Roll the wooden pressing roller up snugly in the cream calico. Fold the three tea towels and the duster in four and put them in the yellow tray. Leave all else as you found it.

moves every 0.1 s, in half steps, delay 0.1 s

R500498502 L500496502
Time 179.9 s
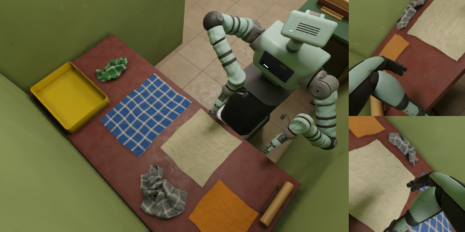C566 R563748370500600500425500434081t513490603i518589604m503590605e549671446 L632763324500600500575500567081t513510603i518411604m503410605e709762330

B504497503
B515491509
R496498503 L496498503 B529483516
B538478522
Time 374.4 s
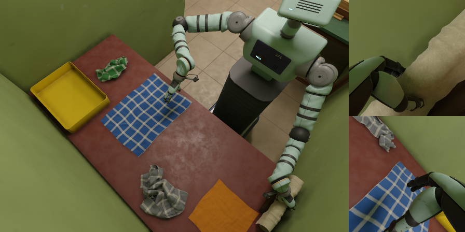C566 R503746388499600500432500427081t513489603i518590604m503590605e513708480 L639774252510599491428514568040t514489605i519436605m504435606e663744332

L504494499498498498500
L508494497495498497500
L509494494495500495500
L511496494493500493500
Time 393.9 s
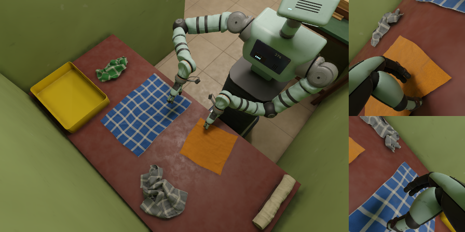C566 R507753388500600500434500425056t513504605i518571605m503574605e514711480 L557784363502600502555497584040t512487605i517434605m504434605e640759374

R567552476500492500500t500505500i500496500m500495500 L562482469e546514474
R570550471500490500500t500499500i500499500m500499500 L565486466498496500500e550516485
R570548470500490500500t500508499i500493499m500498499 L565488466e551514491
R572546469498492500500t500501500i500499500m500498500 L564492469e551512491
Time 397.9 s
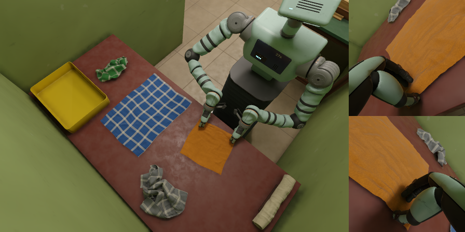C566 R550791366500600499449499414027t513519604i518559605m503558605e531743455 L592791343500600499551501586021t513478605i517445606m504444605e677763359

Rt500505500i500496500m500496500 L500504498t500495500i500507499m500505500
R500504498t500505500i500496500m500496500 L500502498t500495500i500507499m500505500
R497504496t500506499i500496500m500496500 L500502498t500494500i500507500m500505500
R497504496i500496500m500496500 L499502496t500494500i500505500m500505500
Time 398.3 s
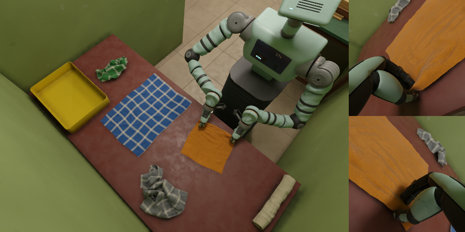C566 R550791366501600499449500414021t513520605i518554605m503553605e531742454 L592791342500600499551500586009t513473605i517453605m504450605e677763359

R497504496t500506499i500496500m500496500 L499504496t500494500i500506499m500505500
R499502496t500504500i500496500m500496500 L499504496t500492499i500506498m500505500
Ri500496501m500496501 L500502498t500490499m500505500
R500504500t500503500i500496500m500496500 Lt500489499m500505500
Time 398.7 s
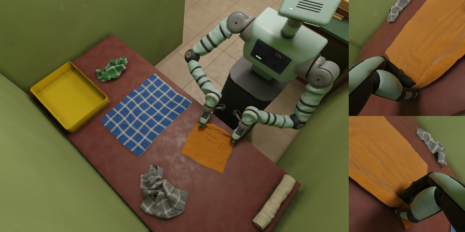C566 R549791364500600499449500414010t513526604i518549605m504548605e531742454 L591791342500600500551500586001t512471606i518458606m504456605e676763358

Rt500504500i500495500m500496500 Lt501488497i499506498m500502499
Rt500505500m500495500 Lt503473489i498516493m500507496
Rt500506500i500499500 Lt505459480i496525486m501513493
Rt500502499m500495500 Lt506455475i496528483m501514492
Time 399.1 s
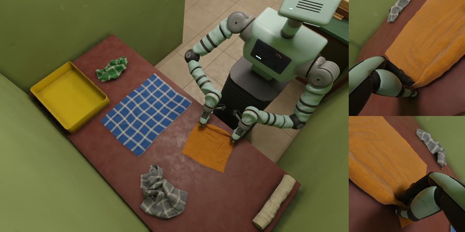C566 R549791364500600499449499414006t513526605i518546606m503543605e531742454 L591790341500600500551500586000t512469606i518457606m503458606e676763358

Rt501511497i499492498m500498499
Rt503524491i498482493m501493496 Li495527484
Rt505536482i497475487m501490493
Rt505536480i497476486m501489493
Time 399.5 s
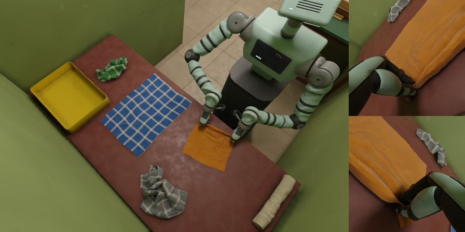C566 R549791364500600499449499414000t513530604i518543606m504540605e531742454 L591791341500600500551500586000t512467606i519458606m504459606e676763358

R500504502
hold
Ri497475485
R500502502t505536479m502488493 L500500500
R500496500 L500496498
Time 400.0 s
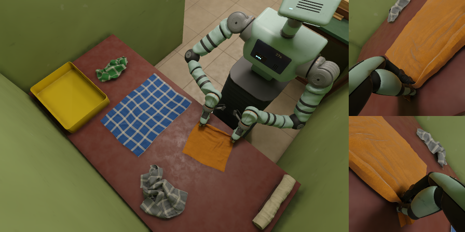C566 R549791364501600499449500414000t513531604i518543606m503540604e531742454 L591791341500600500551500586000t512467606i519458606m504459606e676763358

R497488496 L499488494500498502500
R494476491502498502500i497474485 L496478490
R493468485 L496470487502498500500
R488466480502498500500 L493466481504498497500
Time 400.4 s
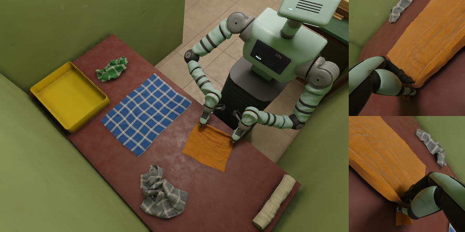C566 R548789363500600500450500414000t513531604i518543606m503540605e531741452 L590788340500600500550500586000t512467606i519458606m504459606e675763358

R485468474504498497500 L490466475504498497500
R483470471506498497500 L487470472504498497500
R480472469506498497500 L485474470504498497500
R480474467506498497500 L484476468506498497500e470488479
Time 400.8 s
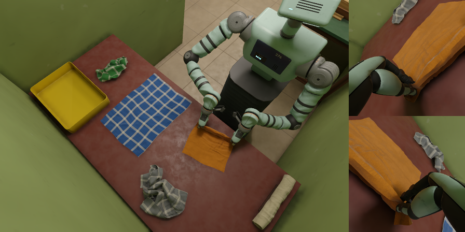C566 R545781356502600504451504413000t513531604i518543606m503540604e529736445 L587781334502600504549496587000t512467606i519458606m504459606e667762357

R480476467506498497500 L486476468506498497500
R480480465504498497500 L486480468506498497500
R480486465504498497500 L484486466506498497500
R478492465506498497500 L484492464504498497500
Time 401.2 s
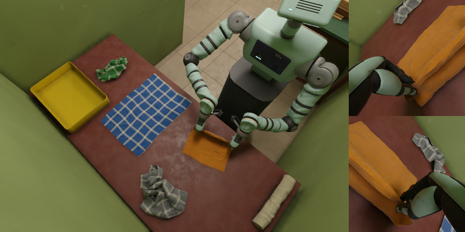C566 R540777348504600508453509412000t513531604i518543606m503539604e529731437 L584777327504600509547491588000t512467606i519458606m504459606e661759353

R477498463506498497500 L484498464504496497500
R477504463504498499500 L486504464504496497500
R477508463504498499500 L486508464504498497500
R478512465504498499500 L486512466504498497500
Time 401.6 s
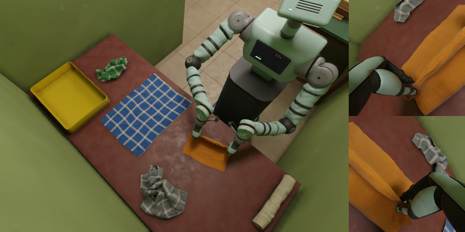C566 R535778340506599512455514412000t513531604i518543606m503539604e533728428 L579778319506599512545486588000t512467606i519458606m504459606e656755348

R478514467502498500500 L486516466
R476518470502498500500 L488518468502498500500
R479520471502498500500 L489520470502498500500
R482522477500498500500 L491522473500498500500
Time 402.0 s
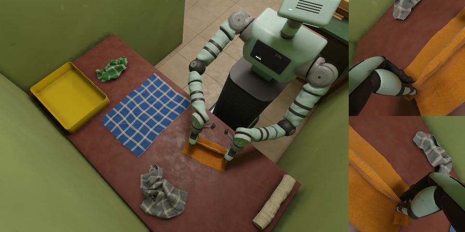C566 R531781333507599515456517412000t513531604i518543606m503539604e537726421 L576781312507599515543483589000t512466606i519458606m504459606e653752345

R485520482 L494520479500498500500
R488516490 L498516486
R493510495500500502500 L499510492
L501502496
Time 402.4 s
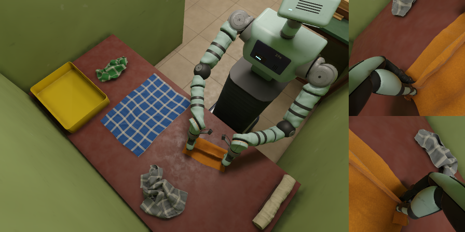C566 R529786328508598516457517411000t514531604i518543606m503539604e543724415 L574786307507598516542482589000t512466606i519457606m504459606e651750343

R497498505
R497498505500500500500
hold
hold
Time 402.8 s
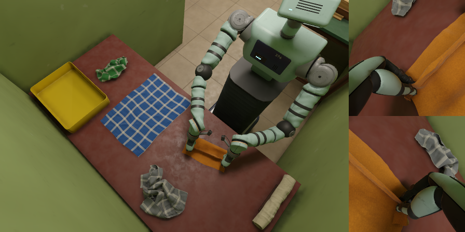C566 R528787327508598516457518411000t514531604i518543606m503539604e544724413 L573786307507598516542482589000t512466606i519457606m504459606e651750343

R499504504496500503500 L506506509496500501500e508502499
R499508504493498505500 L507512517492500501500e513506504
L507508515
hold
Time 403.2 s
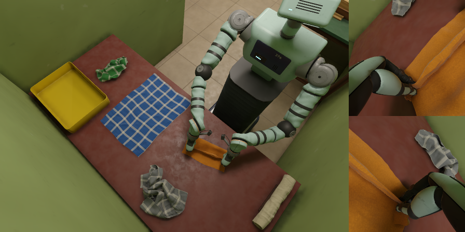C566 R528788327506599513458515411000t514531604i518543606m503539604e544725414 L574788308506599513542485589000t512466606i519458606m504459606e653751344

hold
hold
Rt504532483i497477488m501492495 Lt506462479i495524486m501511493
Rt501516493i499492496m501503499 Lt503482491i498509495m500499497
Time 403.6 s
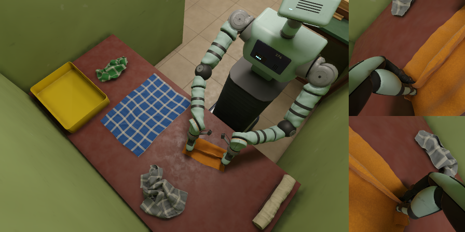C566 R528788327506599513458514410000t514531604i518543606m503539604e544725414 L574788309506599513542486589000t512466606i519457606m504459606e653751344

Rt499496499i500509499m500512500 Lt501506498i499489500m500486499
Rt499488500i499516500m499516501 Lt501516499i499484500m500482500
Rt498484501i499517499m499517501 Lt501518499i499483499m501483500
Rt499489501i499511500m500512501 Lt500513500i499489500m500491501
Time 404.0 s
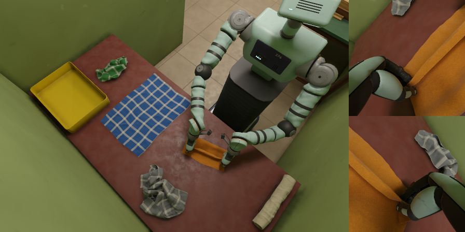C566 R528788327505599513458514410014t513526604i518554606m503552605e543725415 L574788309506599513542486589016t513474605i518446606m503445605e653751344

Ri500503500m500506501 Lt500504500i500496500m500498500
Rt501500500 Li500501500
Rt500501500 Li500501500
Rm500499500 Li500501500
hold
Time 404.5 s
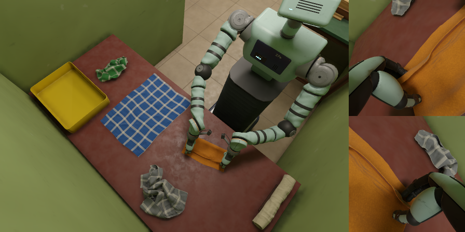C566 R528788327505599513458514410028t513519604i518560606m503559606e543725415 L574788309506599513542486589029t513481605i518440605m503440605e653751344

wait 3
R500496500496500501500 L500496500496500501500
R499496496494500501500 L497496494494500503500
R496494490490502504500 L492494489491500506500
R493492483485502507500 L489492484485500509500
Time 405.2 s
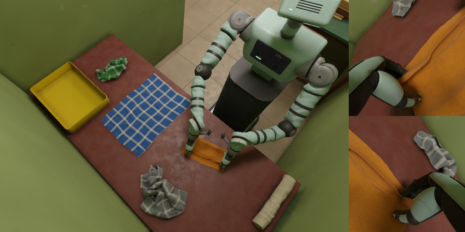C566 R528788326505599511458512410028t513519604i518560606m503559606e543725415 L574788308506599511543488590029t513481605i518440605m503440605e654751344

R490492477481500509500 L488492478481500509500
R489492473479500510500 L487492472479500510500
R487490472479500510500 L487488470479500510500
R487486472479500510500 L487486472479500510500
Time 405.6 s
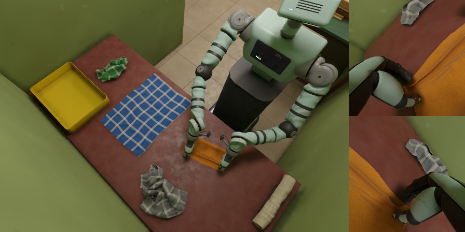C566 R525787320499600498457498410028t513519604i518560606m503559606e545725414 L571787303499600498543503590028t513481605i518440605m503440605e654750342

R488480476479500510500 L487482474479500510500
R488476478479500510500 L488476476479500510500
R491472483483500509500 L491470481485500509500
R495464493491500506500 L496466490491500506500
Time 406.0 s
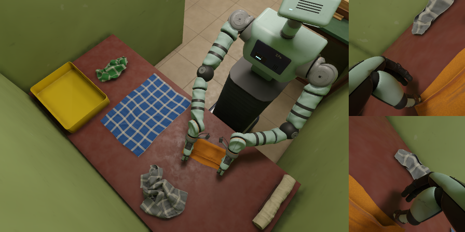C566 R521783313491598481458479412028t512519604i518560606m503559606e546724412 L567783295491598481542521588028t513481605i518440605m503440605e654748340

R498460498494500503500 L499462496494500503500
R503458504 L500458502e496490489
R503460508e479486508 L501460506
R503464508e481486507 L503464506
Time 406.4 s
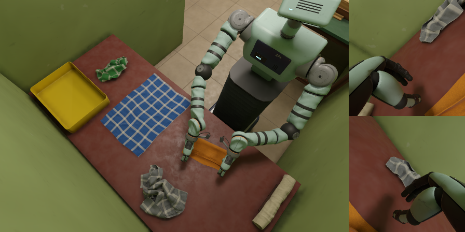C566 R521776311489597477458475413028t512519604i518560606m503559606e543724414 L567776294489597478542525588028t513481605i518440605m503440605e655747339

R503470508 L503470506
R503478508 L503478506
R501484506 L501484504
hold
